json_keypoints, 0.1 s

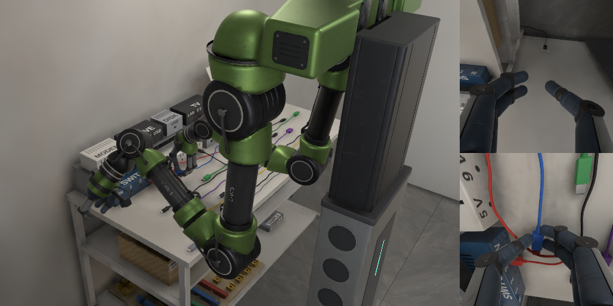R 576 -170 834, 18 7 -98, -98 4 -18, 9, tips 0 -12 144, 12 13 146, -12 14 147. L 493 275 971, 43 -1 -90, 1 100 0, 24, tips 0 21 145, 12 -20 147, -12 -20 147. Base. Camera -354 920 1764, 48 -71 -51, -82 -57 3
{"right": {"points": [554.8, -178.4, 951.8, 590.5, -170.3, 836.6, 562.0, -169.2, 831.5], "thumb": [0.0, -12.4, 144.3], "index": [11.5, 13.4, 145.8], "middle": [-11.5, 13.9, 146.6]}, "left": {"points": [441.4, 276.1, 1079.7, 493.0, 297.2, 971.2, 492.6, 253.3, 971.3], "thumb": [0.0, 21.2, 145.3], "index": [11.5, -19.8, 146.8], "middle": [-11.5, -19.8, 146.8]}, "base": [0.0, 0.0, 0.000]}

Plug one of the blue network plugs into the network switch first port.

{"right": {"points": [512.7, -177.1, 969.3, 566.2, -169.0, 861.7, 547.6, -168.3, 854.4], "thumb": [0.0, 2.6, 137.3], "index": [11.5, 2.5, 140.8], "middle": [-11.5, -0.1, 140.6]}, "left": {"points": [441.2, 276.2, 1079.7, 492.8, 297.4, 971.2, 492.4, 253.4, 971.4], "thumb": [0.0, 20.8, 145.3], "index": [11.5, -20.1, 146.9], "middle": [-11.5, -20.1, 146.9]}}
